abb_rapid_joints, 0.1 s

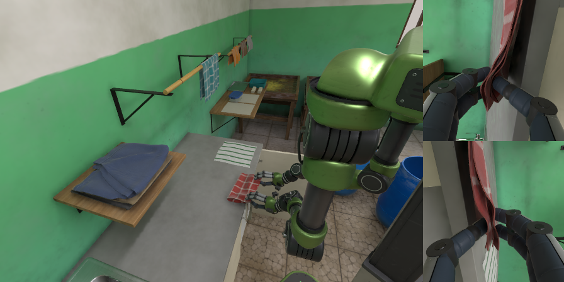R joints -4 -8 76 44 -37 -65, 530 -57 953, 75 65 -9, 7 6 100, 1, tips 0 -11 146, 12 6 148, -12 7 147. L joints -53 -7 75 -49 -67 100, 448 82 952, 89 45 -9, -8 -5 -100, 0, tips 0 7 146, 12 -10 148, -12 -8 147. Torso joints 843. Base. Camera -87 647 1838, 69 -46 -56, -58 -81 -5
T_ROB_R: MoveAbsJ [-4.4,-8.2,75.8,43.8,-37.5,-64.8], vmax, fine, tool0;
T_ROB_R: g_MoveTo 0.6;
T_ROB_R: Set_thumb [0.0,-11.1,146.3];
T_ROB_R: Set_index [11.5,6.3,148.1];
T_ROB_R: Set_middle [-11.5,6.7,147.4];
T_ROB_L: MoveAbsJ [-53.4,-7.3,75.0,-48.6,-67.4,99.8], vmax, fine, tool0;
T_ROB_L: g_MoveTo 0.0;
T_ROB_L: Set_thumb [0.0,7.2,145.7];
T_ROB_L: Set_index [11.5,-9.9,147.9];
T_ROB_L: Set_middle [-11.5,-8.2,147.0];
Set_torso [843.2];
Set_base [0.0,0.0,0.0];

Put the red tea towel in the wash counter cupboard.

T_ROB_R: MoveAbsJ [-5.3,-10.5,82.8,38.6,-39.7,-57.1], vmax, fine, tool0;
T_ROB_R: g_MoveTo 0.0;
T_ROB_R: Set_thumb [0.0,15.9,131.8];
T_ROB_R: Set_index [11.5,-15.8,136.5];
T_ROB_R: Set_middle [-11.5,-14.1,136.9];
T_ROB_L: MoveAbsJ [-53.1,-9.8,82.1,-47.5,-69.4,95.3], vmax, fine, tool0;
T_ROB_L: g_MoveTo 0.2;
T_ROB_L: Set_thumb [0.0,-16.5,131.9];
T_ROB_L: Set_index [11.5,12.0,137.1];
T_ROB_L: Set_middle [-11.5,11.1,137.2];
Set_base [-0.2,0.1,0.0];
